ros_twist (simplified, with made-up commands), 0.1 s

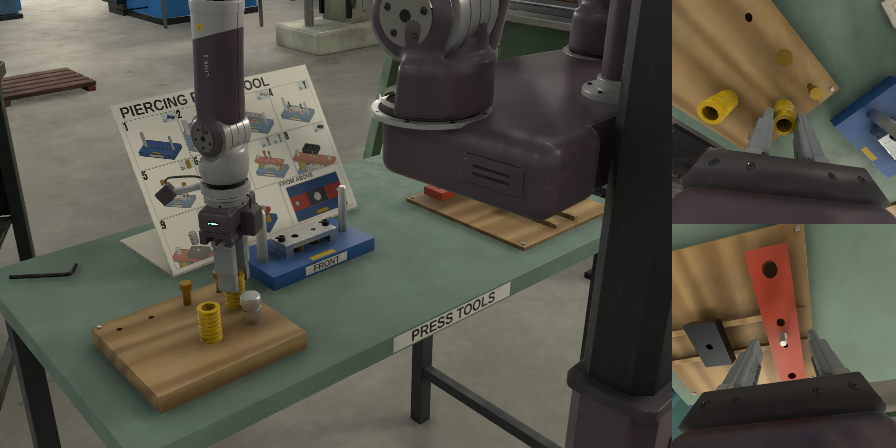R 451 -406 43, 0 0 -100, 100 -7 0, 64. L 380 245 49, -1 0 -100, 51 -86 0, 30. Base. Camera -466 813 594, 67 -61 -42, -68 -73 -2

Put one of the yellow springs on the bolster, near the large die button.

right_twist: {linear: {x: 0.000, y: 0.000, z: 0.000}, angular: {x: 0.00, y: 0.00, z: 0.00}}
right_gripper: {position: 0.064}
left_twist: {linear: {x: 0.018, y: -0.019, z: 0.131}, angular: {x: 0.00, y: 0.00, z: 0.00}}
left_gripper: {position: 0.000}
cmd_vel: {linear: {x: 0.000, y: 0.000}, angular: {z: 0.00}}
